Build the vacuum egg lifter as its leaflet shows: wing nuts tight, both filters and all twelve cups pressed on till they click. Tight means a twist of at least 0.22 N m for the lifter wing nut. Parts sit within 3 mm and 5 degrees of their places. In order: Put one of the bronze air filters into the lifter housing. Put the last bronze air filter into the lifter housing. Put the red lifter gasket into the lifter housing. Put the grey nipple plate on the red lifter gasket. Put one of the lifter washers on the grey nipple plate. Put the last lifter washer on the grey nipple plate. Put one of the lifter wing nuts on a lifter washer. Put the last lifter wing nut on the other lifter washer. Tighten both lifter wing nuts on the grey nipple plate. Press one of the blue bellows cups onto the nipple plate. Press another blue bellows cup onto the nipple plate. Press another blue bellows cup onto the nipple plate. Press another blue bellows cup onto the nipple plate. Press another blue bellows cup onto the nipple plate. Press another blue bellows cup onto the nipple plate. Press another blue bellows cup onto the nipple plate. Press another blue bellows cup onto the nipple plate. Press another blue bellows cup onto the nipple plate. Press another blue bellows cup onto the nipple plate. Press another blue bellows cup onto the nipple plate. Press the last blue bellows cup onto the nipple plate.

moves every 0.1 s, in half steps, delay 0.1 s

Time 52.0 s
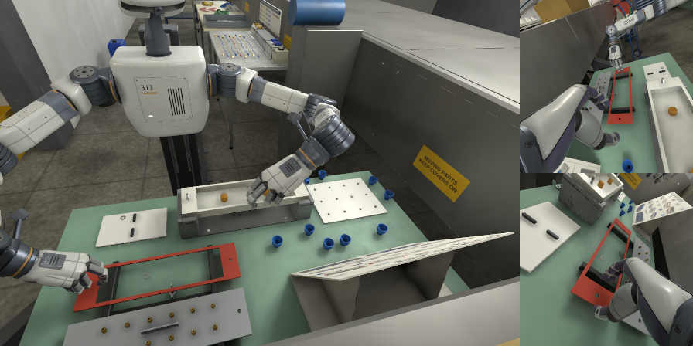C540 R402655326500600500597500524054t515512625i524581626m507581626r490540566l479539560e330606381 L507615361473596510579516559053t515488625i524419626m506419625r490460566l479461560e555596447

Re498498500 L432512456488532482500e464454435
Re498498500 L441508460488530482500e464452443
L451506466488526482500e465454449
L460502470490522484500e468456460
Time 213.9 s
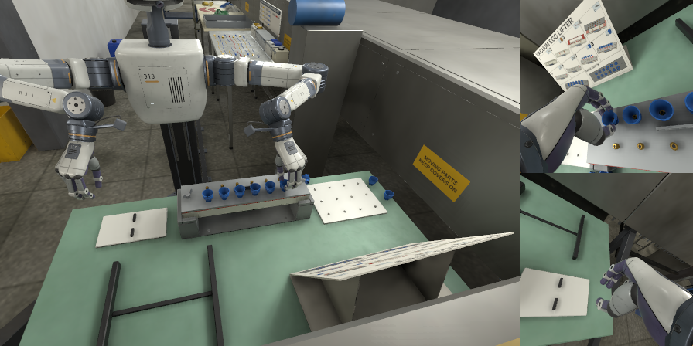C540 R391629378501600501485501401026t515527625i524567625m506568625r490540566l479539560e313566412 L528634398500600500444500583020t514471623i524435625m506436625r490457556l478459551e556586492

L500514500i496521492
L500520500i496521492
L500526500m500518492
L500526500
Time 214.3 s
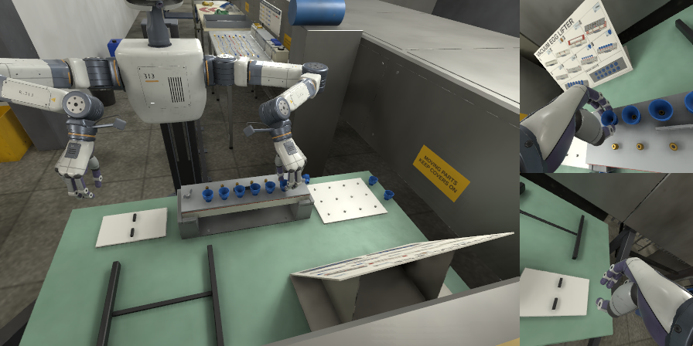C540 R391629378501600501485501401026t515527625i524567625m506568625r490540566l479539560e313566412 L528635398500600499444501583020t513471623i523435625m505437625r490457556l478459551e556586492

hold
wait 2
L500510500t503479493i499510497m501509496
L500500500t501500500i500501500m500501500
L500498500t500502500i500498500m500498500
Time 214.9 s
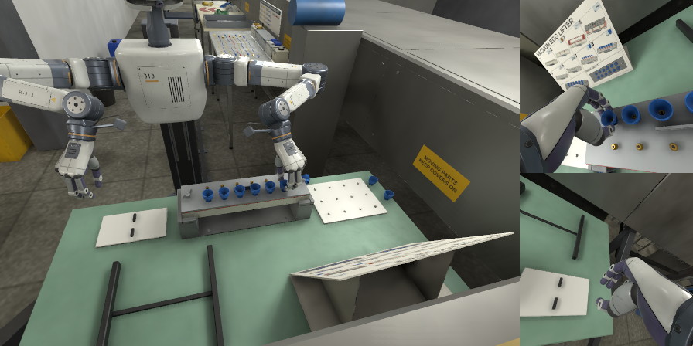C540 R391629379501600501485501401026t515527625i524567625m506568625r490540566l479539560e313566412 L528635398500600499444501583021t513471623i524435625m505436624r490457556l478459551e556586492

Lt500503500i499496500m499496500
Lt501507500i500492500m500492500r500501502l500501501
Lt502507500i500492500m501492500r501503503l501503503
Lt502504500i500496500r500501505l501502505
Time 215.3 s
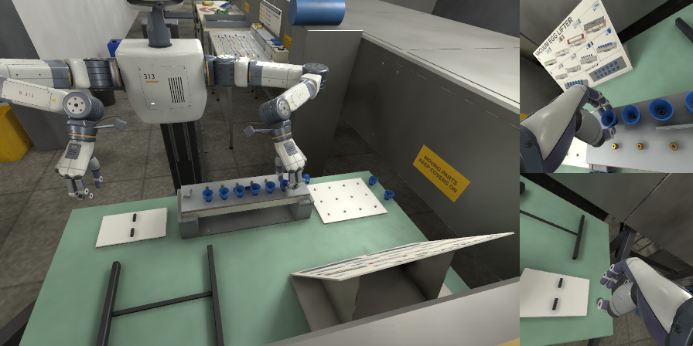C540 R391629378501600501485501401026t515527625i524567625m506568625r490540566l479539560e313566412 L528635398500600500444500583030t513476624i524430625m504432625r490457556l478459551e556586492

L500492498t501503500i500497500m501496500r500501504
L500478500
L497454503500494500500m501498501r500500502l500499503
L490430511500486500500r500500502
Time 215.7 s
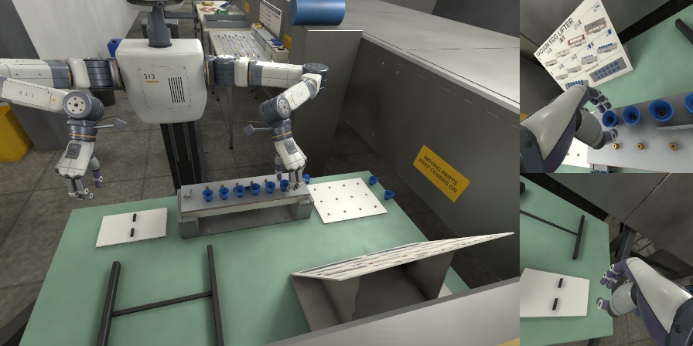C540 R391629378501600501485501401026t515527625i524567625m506568625r490540566l479539560e313566412 L528633398500600500444500583042t515482624i524425625m506425625r490459561l479461556e556586491

L482430519500478500500r500500502l500500502
L474456529500468500500t500500501r500500502l500500501e495478481
L471484534502462500500r500500502l500500501e494480475
L469500536502458500500r500500502
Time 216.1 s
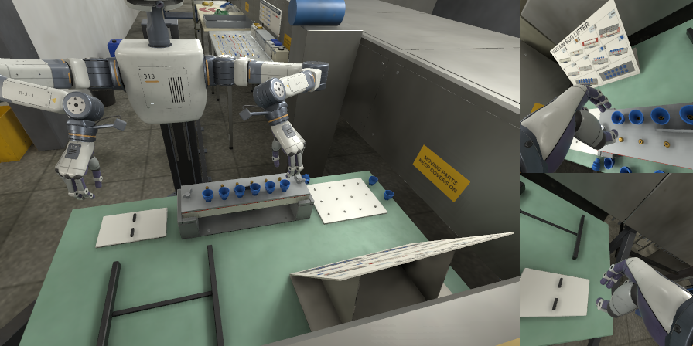C540 R391629378501600501485501401026t515527625i524567625m506568625r490540566l479539560e313566412 L524621402500600499433500574043t514482624i524424625m507424626r490459564l478461558e555582489

L469506534502458500500
L467508535500458500500l501501501
L467508535500458500500
L468508536502460500500e487484462
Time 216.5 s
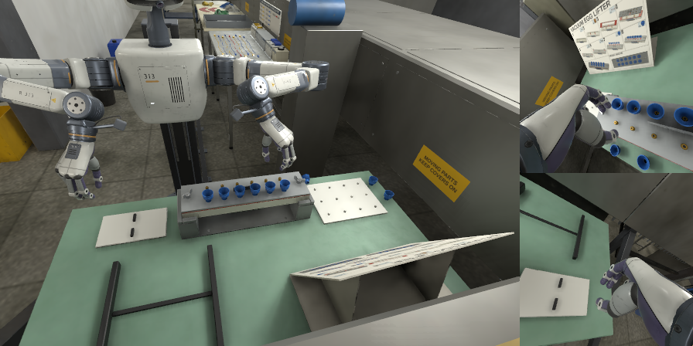C540 R391629378500600501485501401026t515527625i524567625m506568625r490540566l479539560e313566412 L518622409500600500415500552043t514482625i524424625m507424626r490459566l478461559e554580483

L469508536502460500500e485470464
L469508536502458500500e481460463
L469516534502458500500e479458462
L467532535502458500500e478466460
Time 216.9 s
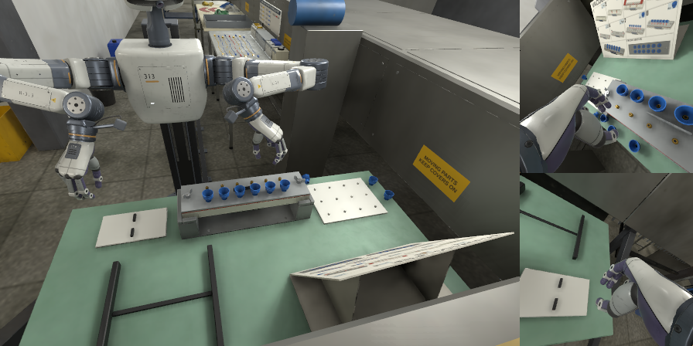C540 R391629378500600501485501401026t515527625i524567625m506568625r490540566l479539560e313566412 L513623415500600499405500530043t514482625i524424625m507424626r490459566l479461560e551576476

L471556532500462500500e476470460
L474586529500466502500e476476460
L482602521500476502500e478494460
L491608512502484500500e487522462
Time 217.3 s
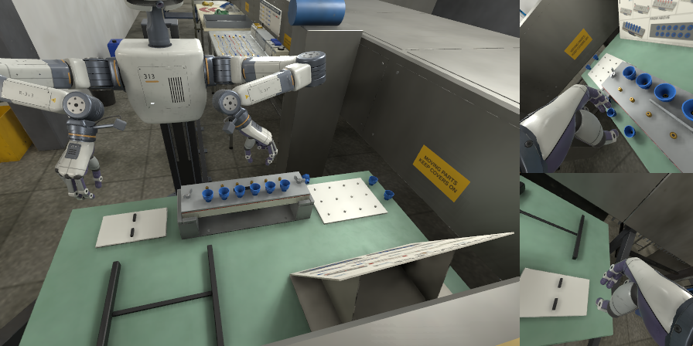C540 R391629378500600501485501401026t515527625i524567625m506568625r490540566l479539560e313566412 L506633422500600500400500501043t514482625i524424625m507424626r490459566l479461560e547569468

L495592505e493534469
L499568502500498500500e495530481
L500538500
hold
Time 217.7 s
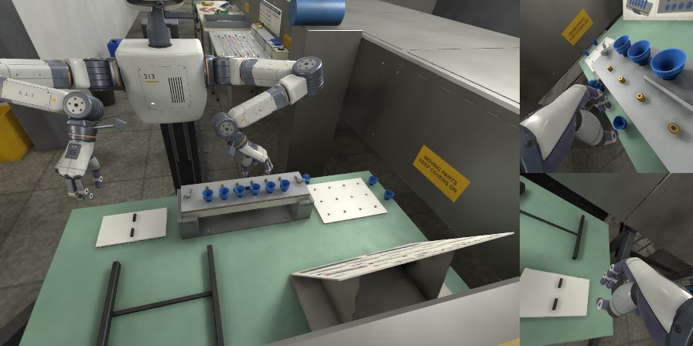C540 R391629378500600501485501401026t515527625i524567625m506568625r490540566l479539560e313566412 L505650424501600500400501493043t514482625i524424625m507424626r490459566l479461560e544574461

hold
L500500500
hold
L500502502
L499510502
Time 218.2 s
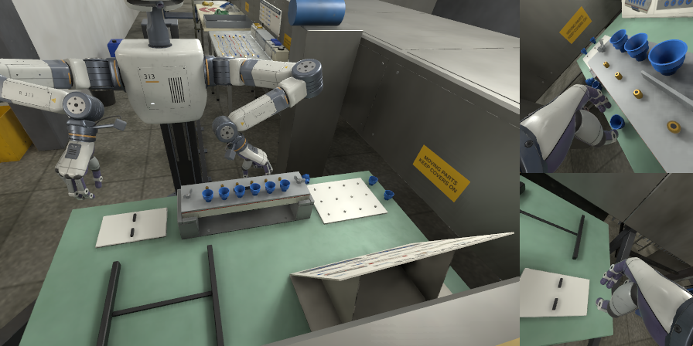C540 R391629378501600501485501401026t515527625i524567625m506568625r490540566l479539560e313567412 L505654424500600500400500494043t514482625i524424625m507424626r490459566l479461560e544575461

L498520500500498502500
L498530500
L500536500
L500534500
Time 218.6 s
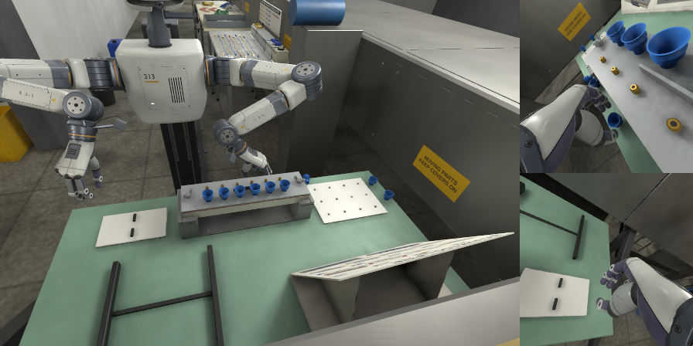C540 R391629378501600501485501401026t515527625i524567625m506568625r490540566l479539560e313567412 L505657424500600500400500493043t514482625i524424625m507424626r490459566l479461560e544577460

L500526500
L500514500
L500506500
hold
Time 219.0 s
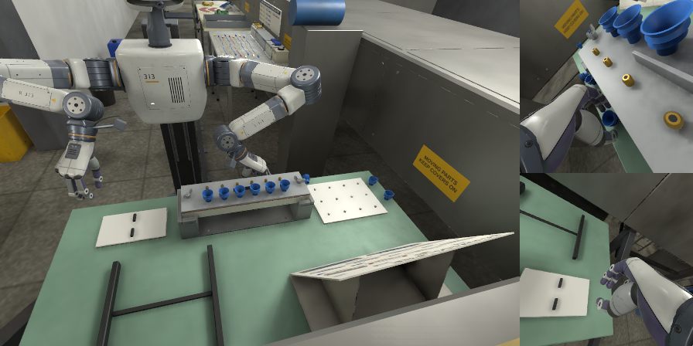C540 R391629378501600501485501401026t515527625i524567625m506568625r490540566l479539560e313567412 L505662424500600500400500493043t514482625i524424625m507424626r490459566l479461560e543580459

Lt501493500i500506501m500507500
Lt501487500i500512501m500513500
Lt500487500i500512500m500513500
Lt500496499i499504499m500503499
Lt501485495i499506497m499506496r500500498l500499498
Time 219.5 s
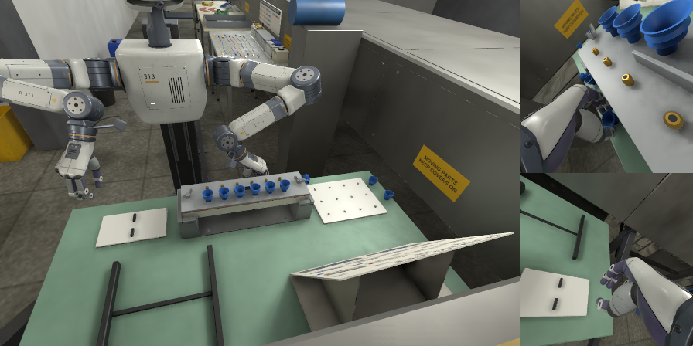C540 R391629378501600501485501401026t515527625i524567625m506568625r490540566l479539560e313567412 L505662424500600500400500493025t515474625i524433626m507433626r490459566l479461560e543580459

Lt503472489i498511496m499512494r500500497l500500497
L500498500t503467487i498515495m499515493l501500497
L500486500t503471488i498515495r500500497l501500497
L500470500t502472489i498517495m500517493r500500497
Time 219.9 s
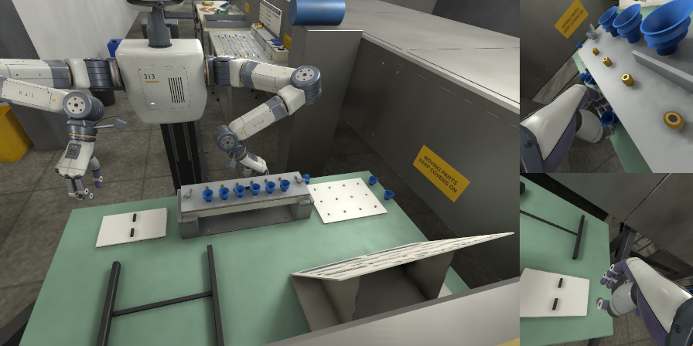C540 R391629378501600501485501401026t515527625i524567625m506568625r490540566l479539560e313567412 L505662424500600500400500493020t516469623i524434625m506434625r490459563l479461557e543580459

L500444500l500500498e503466514
L500418498r500500497l500500498e507454521
L495400497500502500500e503448522
L490392492500504500500t502471488i497514495r500499497l500499498e496434517
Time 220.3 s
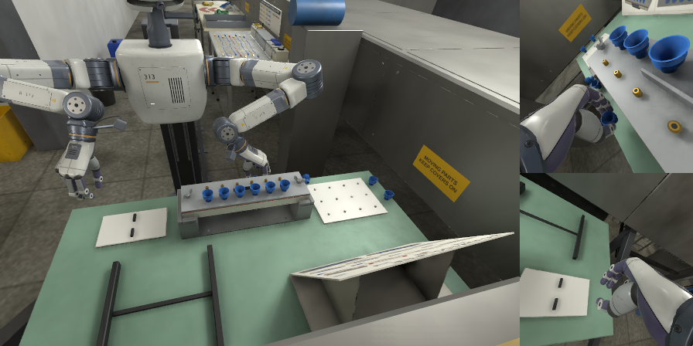C540 R392629378501600501485501401026t515527625i524567625m506568625r490540566l479539560e313567412 L505655424500600500400500493018t516469623i524436625m507435624r490460560l479461555e544575462

L477394483500510500500e478418503
L460400470500516500500e461404491
L440420457502522500500r499499499l500499499e446416470
L425440444502528500500e430422457
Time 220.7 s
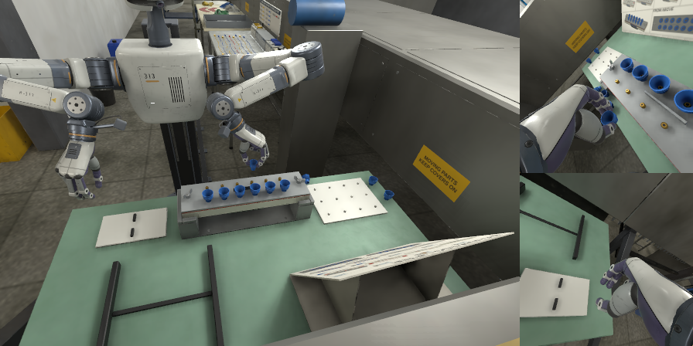C540 R392629378500600501485501401026t515527625i524567625m506568625r490540566l479539560e313566412 L501632421499600500400499499018t515469623i524436625m507435624r490459557l479460552e541560463

L415466436500532500500e425444446
L411484435498534500500r500499499l500499499e426468439
L409500435500536500500e431492436
L411510435500536500500e434502438
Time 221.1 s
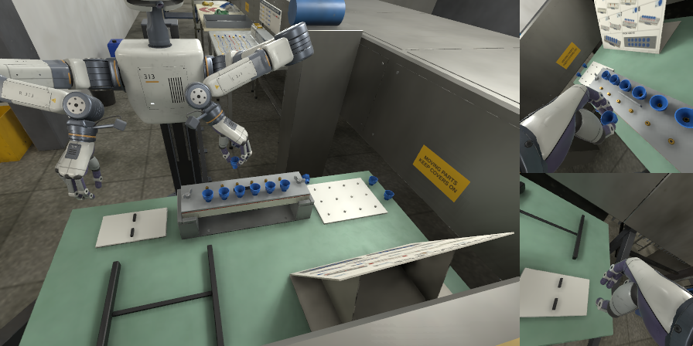C540 R391629378500600501485501401026t515527625i524567625m506568625r490540566l479539560e313566412 L487624411500600500401500516018t515469623i524436625m507435624r490458557l478459552e527548453

L415516438498532500500e437508443
L425518444499528502500e446510453
L453524466499518502500
L482528486
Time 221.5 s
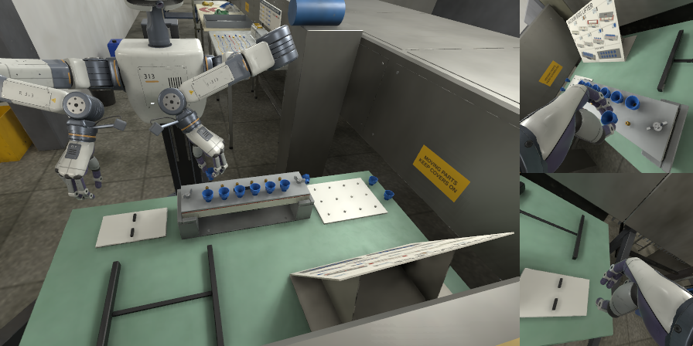C540 R391629378500600501485501401026t515527625i524567625m506568625r490540566l479539560e313566412 L470625398500600500408500538018t515469623i524436625m507435624r490457556l478458551e514549442

L500522498498502500500
L502508501
hold
hold
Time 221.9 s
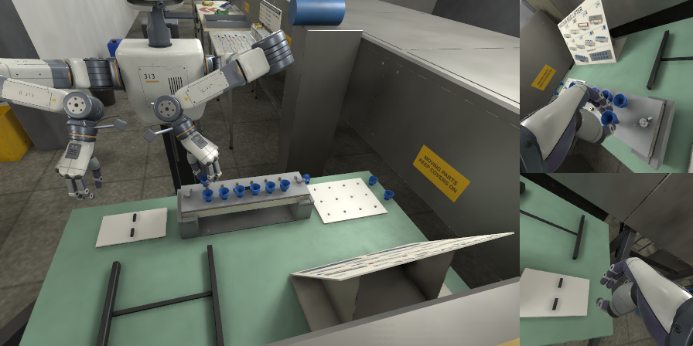C540 R392629378500600501485501401026t515527625i524567625m506568625r490540566l479539560e313566412 L466630395500600500410500544019t515470624i524436625m507434625r490457556l478458551e512551439

L500500500
L502504500t504466485i497517494m498518492
L502510501t504465484m498519492
L505516503
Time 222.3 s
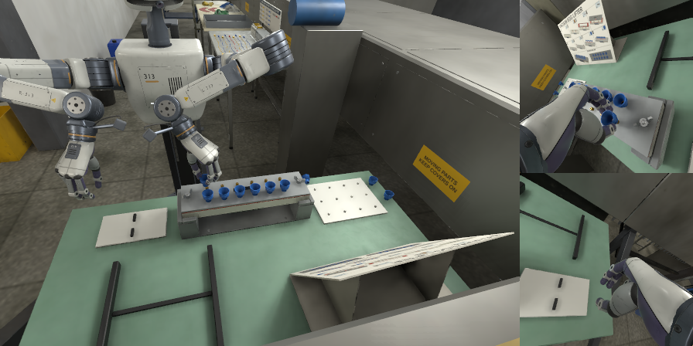C540 R391629378501600501485501401026t515527625i524567625m506568625r490540566l479539560e313566412 L466630395499600500410500544021t515471624i524435625m506434625r490457556l478458551e512551439

L505516503
L504516501
L502516501
L500516500
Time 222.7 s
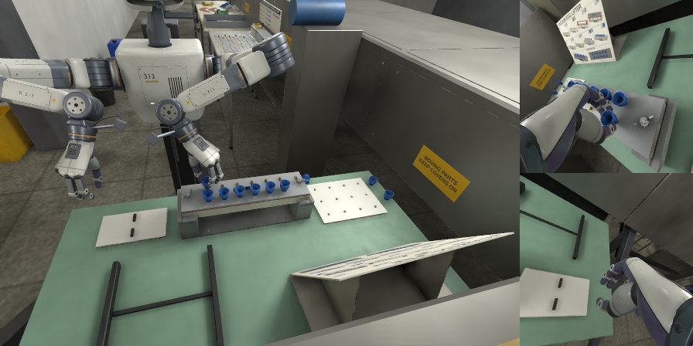C540 R391629378501600501485501401026t515527625i524567625m506568625r490540566l479539560e313566412 L466633396499600500410500544021t516471624i524435625m505434625r490457556l478458551e513553439

hold
hold
hold
L502508500t503463482i497519493m500520490
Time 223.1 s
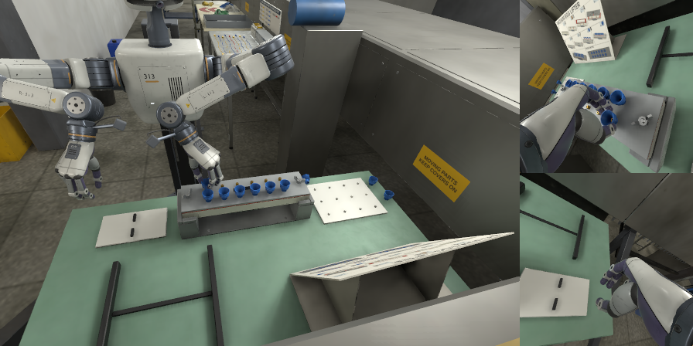C540 R391629378501600501485501401026t515527625i524567625m506568625r490540566l479539560e313566412 L466634396499600500410500544021t516471624i524435625m505434625r490457556l478458551e513554438

L502516500
L500522500
L500526502m501520491
L500526502
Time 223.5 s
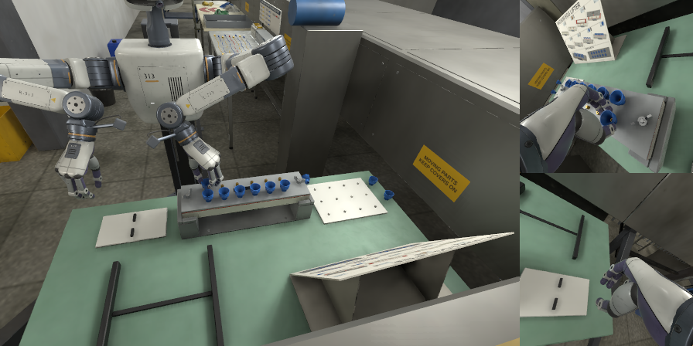C540 R391629378501600501485501401026t515527625i524567625m506568625r490540566l479539560e313566412 L466635395500600499410500544021t515471624i523435625m504434625r490457556l478458551e513554438

Lt504462482i498519493m500519492
hold
hold
L502508501t502480493i498509497m501510497
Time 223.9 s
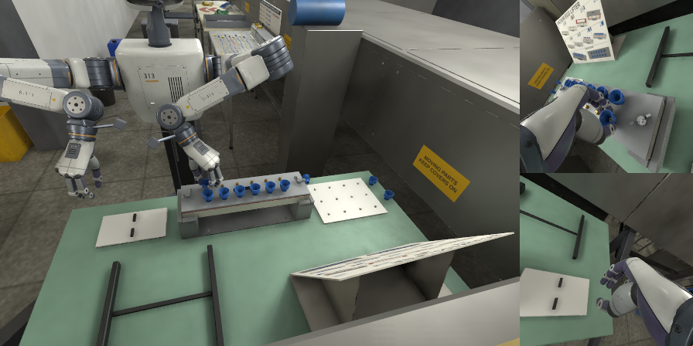C540 R391629379501600501485501401026t515527625i524567625m506568625r490540566l479539560e313566412 L466636395500600499410500544020t516470624i524436625m505434624r490457556l478458551e513555437

L500500502t500501500i499500500m501500500
L500498502t500502500i500497500m501498500
Lt500504500i500496500m500496500
Lt499508500i500492500m500493500r500501502l500501501
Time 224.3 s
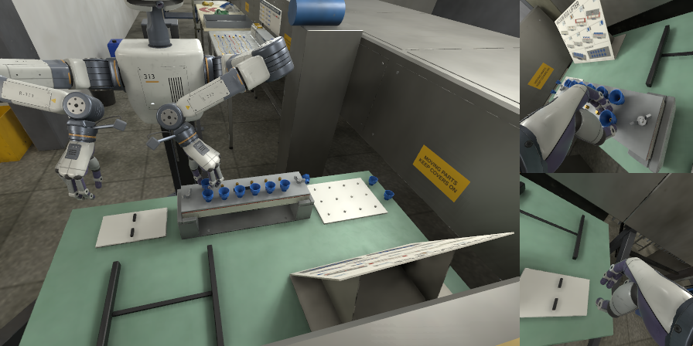C540 R391629378501600501485501401026t515527625i524567625m506568625r490540566l479539560e313566412 L466636395500600500410500544025t516473624i524434625m505432624r490457556l478458551e513555438

Lt499508500i500492500m501493500r500503503l501502505
Lt499505501i500496501m501497501r500502506l500501503
L501492498t499504501i500497501m501498501r500501504l501502504
L500478498t500502500i500498500l501502503
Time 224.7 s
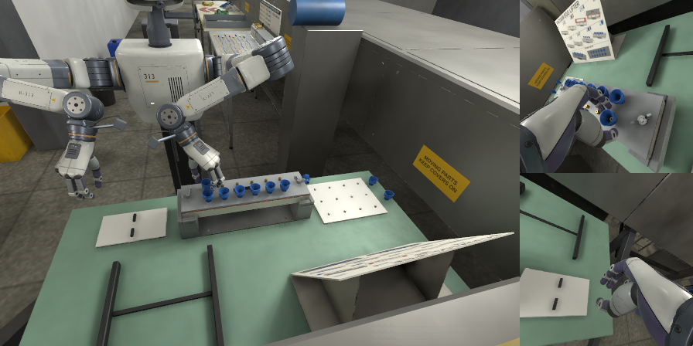C540 R391629378501600501485501401026t515527625i524567625m506568625r490540566l479539560e313566412 L466636396499600500410500544040t515481624i524426626m506426625r490460561l478460555e513555438

L507454503t500501500r500500502e507472519
L516430508500498500500m500499500r500500502l500500502e516458533
L540422519r500500502
L569438533500496500500r500500502l500500502
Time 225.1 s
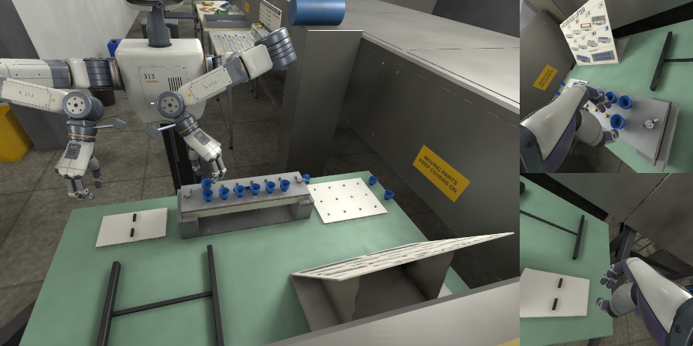C540 R391629378501600501485501401026t515527625i524567625m506568625r490540566l479539560e313566412 L468625396499600500410500543043t515482624i524424625m507424625r490460563l479461558e514550441

L595462545500494500500r500500502
L607480551502492500500l501500501
L609490552502492500500e581510592
L607494551502492500500e576516597
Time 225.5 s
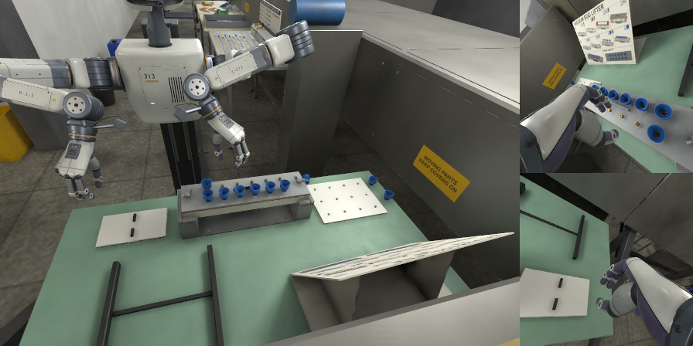C540 R392629378501600501485501401026t515527625i524567625m506568625r490540566l479539560e313566412 L487618405499600500408499540043t515482624i524424625m507424625r490460566l479461559e529547456

L605494551500492498500e575526601
L607492553500492498500e570536605
L609494554e564544612
L609498552502494500500e555554612
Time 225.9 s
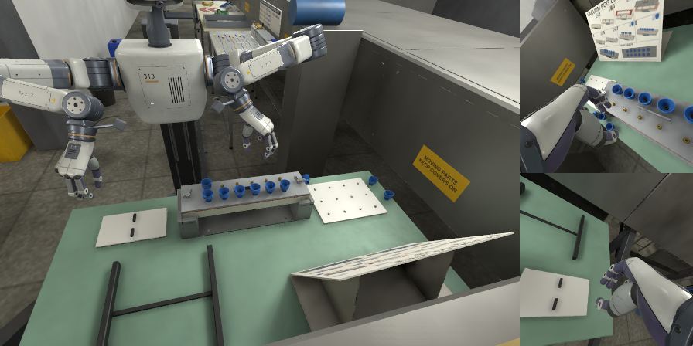C540 R391629378501600501485501401026t515527625i524567625m506568625r490540566l479539560e313566412 L505617414500600500406500535043t515482624i524424625m507424625r490460566l479461559e544552476

L607506551500492500500e546566608
L604520549500492498500e539578606
L597542547500492498500
L584566542
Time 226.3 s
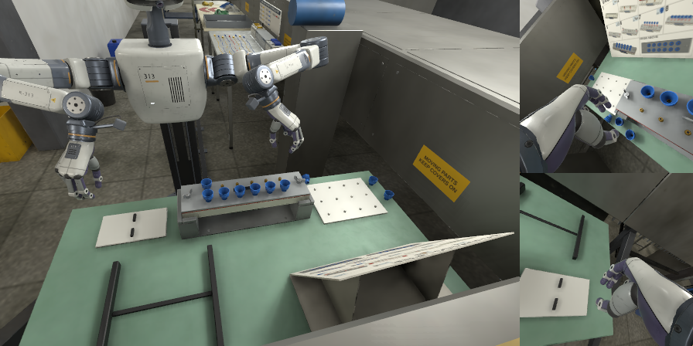C540 R391629378501600501485501401026t515527625i524567625m506568625r490540566l479539560e313566412 L529619426499600500405500531043t515482624i524424625m507424625r490460566l479461559e554565498

L565586532502496500500e512586561
L544604522e505568540
L528610514500496498500e502544518
L512608505e502526501
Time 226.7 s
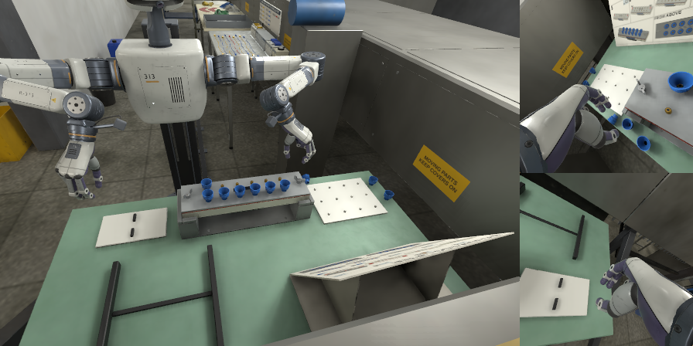C540 R391629378501600501485501401026t515527625i524567625m506568625r490540566l479539560e313567412 L541637432499600501404499528043t515482624i524424625m507424625r490460566l479461559e557581511

L504590501e504516491
L500566500
L500536500
L500516500
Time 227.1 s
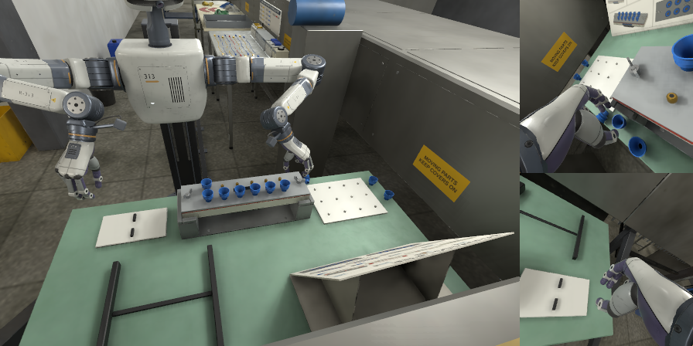C540 R391629378501600501485501401026t515527625i524567625m506568625r490540566l479539560e313566412 L542652432500600500404500527043t515482624i524424625m507424625r490460566l479461559e557585511

L500504500
hold
hold
L500510500
L500520500
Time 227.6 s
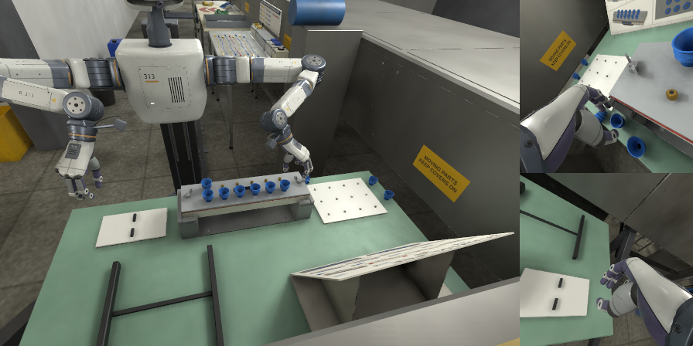C540 R391629378501600501485501401026t515527625i524567625m506568625r490540566l479539560e313566412 L542654432500600500404500527043t515482625i524424625m507424625r490460566l479461559e557585510

L502530500
L502534500
L502532500
L500526500
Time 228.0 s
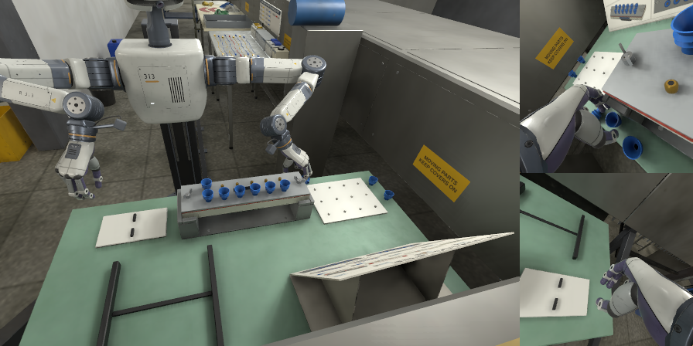C540 R391629378501600501485501401026t515527625i524567625m506568625r490540566l479539560e313566412 L542660432500600500404500527043t515482625i524424625m507424625r490460566l479461559e557586509

L498516500
hold
hold
Lt500494500i500506500m500506500
Lt500488500i500512500m500512500
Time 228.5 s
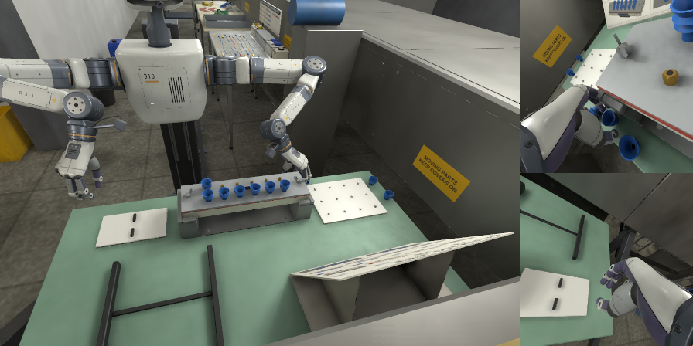C540 R391629378501600501485501401026t515527625i524567625m506568625r490540566l479539560e313566412 L542663432500600500404500527043t515482625i524424625m507424625r490460566l479461559e557586507

Lt500488500i500512500m500512500
Lt500495500i500505500m500505500
Lt501491497i499503499m500503498r500500499l500499499
Lt502478492i498508497m499509495r500500497l500500498
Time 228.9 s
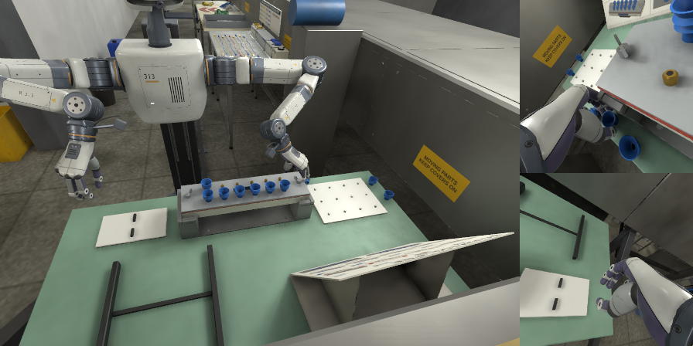C540 R391629378501600501485501401026t515527625i524567625m506568625r490540566l479539560e313566412 L542662432500600500404500527025t515474625i524434626m507434626r490460566l479461559e557586507

Lt503467487i498514495m499514493l501500497
Lt503470488i498515495m499515494r500500497l501500497
L500498500t503471488i498517494m499516493r500500497
L500484500t503472489r500500497l500500498
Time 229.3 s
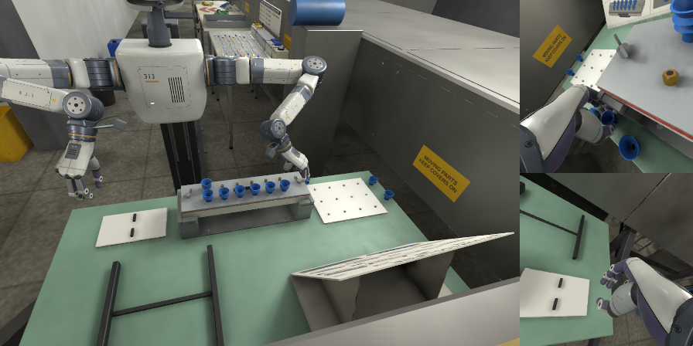C540 R391629378501600501485501401026t515527625i524567625m506568625r490540566l479539560e313566412 L542662432500600500404500527019t516469623i524435625m506434625r490460563l479461556e557586507

L500466500m500516494r500500497l500500498
L500436500
L500412500i497514495r500499497l500499498
L500392498502502500500
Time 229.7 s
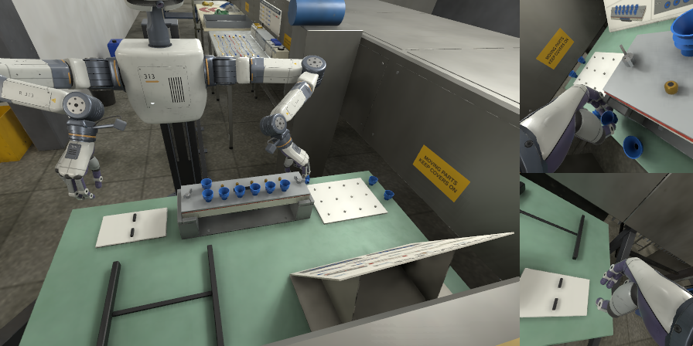C540 R391629378501600501485501401026t515527625i524567625m506568625r490540566l479539560e313566412 L542656432500600500404500527018t516469623i524436624m506435625r490460559l479461554e557586510

L493384496
L481384488t502472488r500499499l500499499
L464390480500502500500
L441406469500504500500
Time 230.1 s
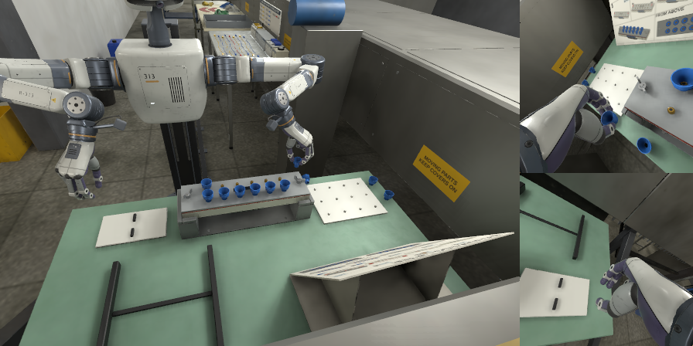C540 R391629378501600501485501401026t515527625i524567625m506568625r490540566l479539560e313566412 L541634431500600500404500528018t515469623i524436624m506436625r490459557l479460552e557584511

L420430459500506500500r499499499l500499499
L404460449500508500500
L396484444500508500500e475444385
L394504443502508501500e465450379
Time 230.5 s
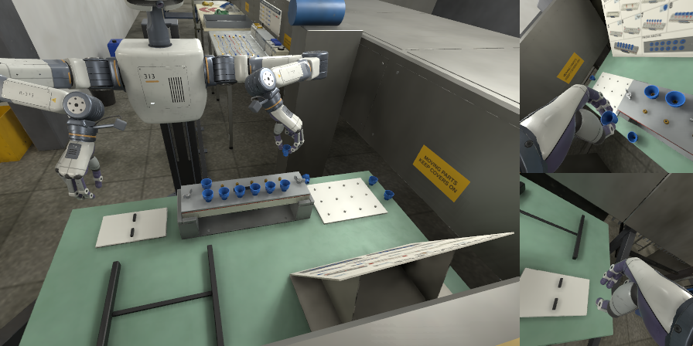C540 R391629378500600501485501401026t515527625i524567625m506568625r490540566l479539560e313566412 L526619424500600500405501532018t515469623i524436624m506435625r490458556l478458551e556575496

L392514443500508502500e453448382
L392520445500508502500e444452384
L392520445500510500500e433446391
L392518445500510500500e424452395
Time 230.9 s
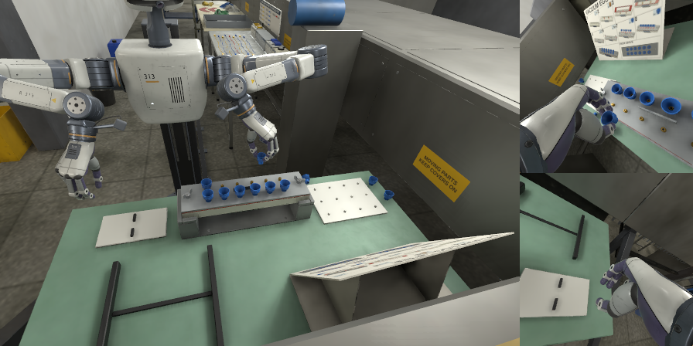C540 R391629378500600501485501401026t515527625i524567625m506568625r490540566l479539560e313566412 L508621414500600500407500536018t515469623i524436624m506435625r490458556l478458551e547564472

L394518445500508500500e419468400
L399520448500508502500e423484411
L411522453
L444526470498504500500
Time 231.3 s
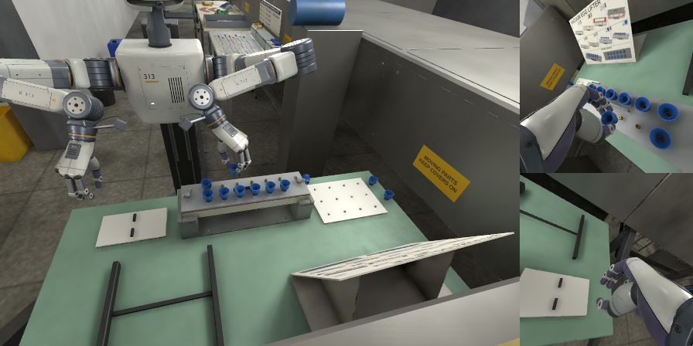C540 R391629378500600501485501401026t515527625i524567625m506568625r490540566l479539560e313566412 L484625402501600501409500542018t515469623i524436624m506435625r490458556l478458551e531557452

L477530489498502500500
L498522499
L502510501
hold
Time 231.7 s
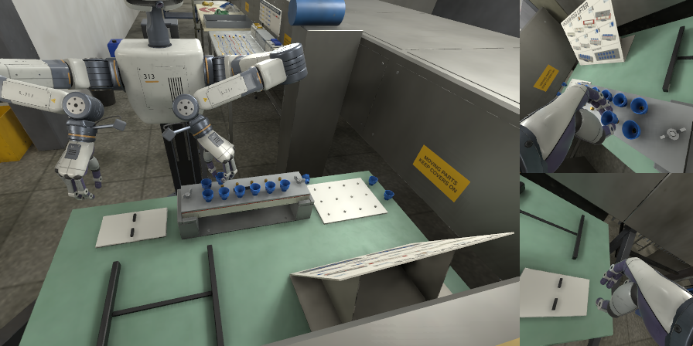C540 R391629378501600501485501401026t515527625i524567625m506568625r490540566l479539560e313566412 L477630398500600501410500544019t515469623i524436624m506435625r490458556l478458551e525560444

hold
hold
L502504500t503466485i497516494m499518491r500499500
L504510501t503465485i497517494m499519491
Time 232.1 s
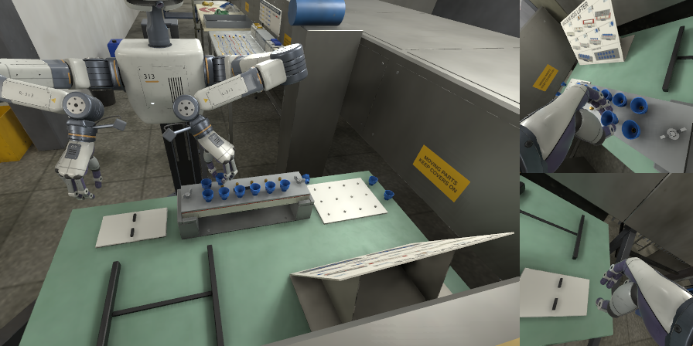C540 R391629378501600501485501401026t515527625i524567625m506568625r490540566l479539560e313566412 L477630398500600500410500544021t515471624i524436625m506434625r490458556l478458551e525560445

L507514503
L504514501
L502514500
L500514500
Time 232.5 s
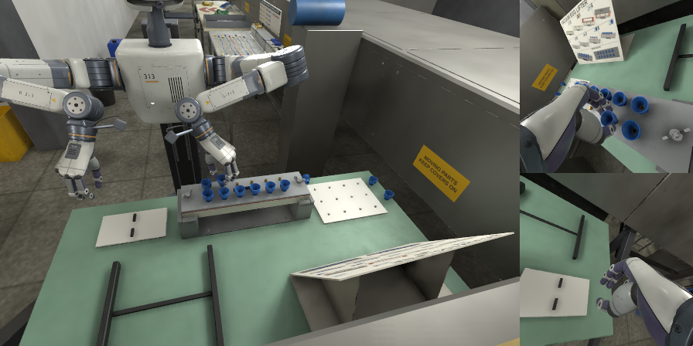C540 R391629378501600501485501401026t515527625i524567625m506568625r490540566l479539560e313566412 L478632398500600500410500544021t515471624i523435625m504434625r490457556l478458551e526561445

hold
L500504500
hold
hold
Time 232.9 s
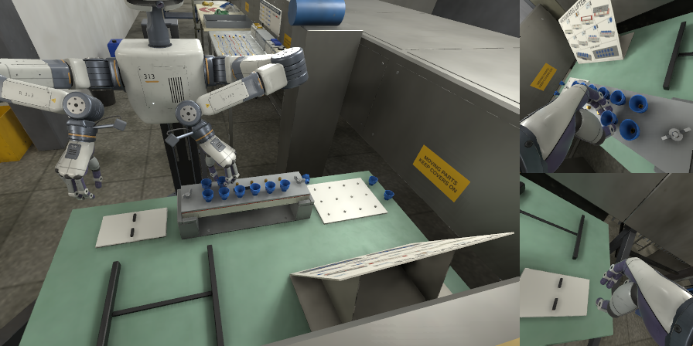C540 R391629378501600501485501401026t515527625i524567625m506568625r490540566l479539560e313566412 L478634398500600500410500544021t515471624i523435625m504434625r490457556l478458551e526562444

L500508500t503464483i498518493m501520490
L500514500t503463483i498519493
L500520500
L500524500
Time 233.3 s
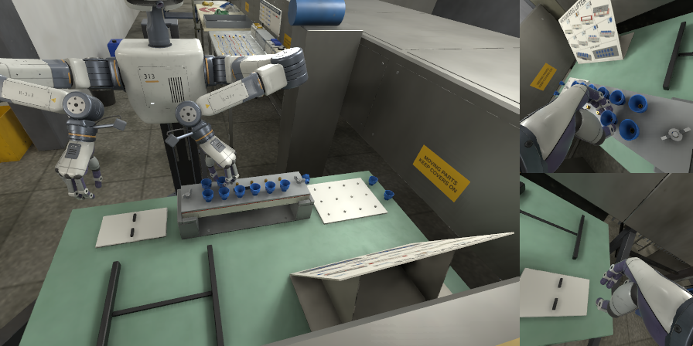C540 R391629378501600501485501401026t515527625i524567625m506568625r490540566l479539560e313566412 L478635398500600500410500544021t515471624i525436625m506434625r490457556l478458551e526562444

L500524500
L500522502t506462482i496517494m499519492
hold
hold
